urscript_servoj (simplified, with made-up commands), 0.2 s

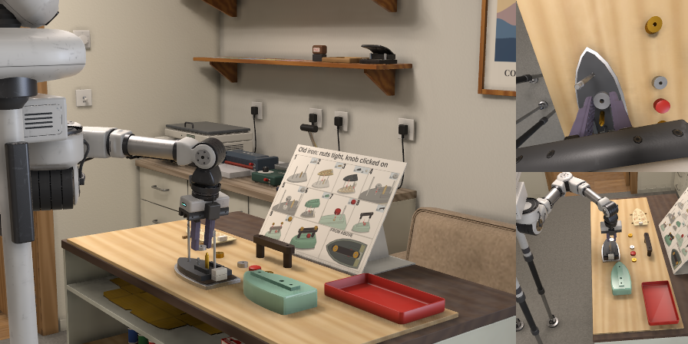R joints -68 96 91 124 91 94 35, 638 79 86, 0 16 -99, 100 0 0, 25. Torso joints 650. Base. Camera -355 -1483 580, 59 79 -17, 80 -60 0
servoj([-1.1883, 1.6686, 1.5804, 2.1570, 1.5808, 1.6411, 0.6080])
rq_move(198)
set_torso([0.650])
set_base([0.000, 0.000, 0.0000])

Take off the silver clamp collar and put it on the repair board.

servoj([-1.1341, 1.6773, 1.5790, 1.9908, 1.5750, 1.6433, 0.7202])
rq_move(218)
set_base([0.000, 0.000, -0.0002])
